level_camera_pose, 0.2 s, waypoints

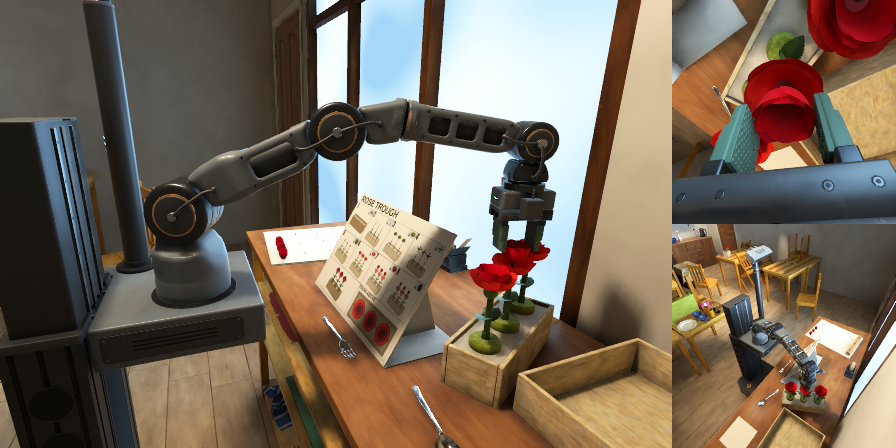R 341 244 699, 0 100 1, 100 0 4, 51. Base. Camera 500, 0 28 96, 100 0 0
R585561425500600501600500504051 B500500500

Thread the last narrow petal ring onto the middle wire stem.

R585562425500600501600500504041
